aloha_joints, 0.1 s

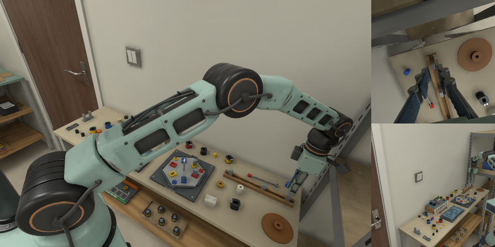R joints 14 60 -11 57 11 66 45, 648 -209 916, -2 1 -100, -93 -36 1, 22. Torso joints 387. Base. Camera 58 -297 1467, 54 63 -56, 78 -62 6
[0.236, 1.039, -0.193, 0.988, 0.184, 1.147, 0.785, 0.16, 0.387, 0.000, 0.000, 0.000]

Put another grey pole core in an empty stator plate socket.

[0.234, 1.042, -0.193, 0.998, 0.183, 1.123, 0.781, 0.16, 0.387, 0.000, 0.000, 0.000]
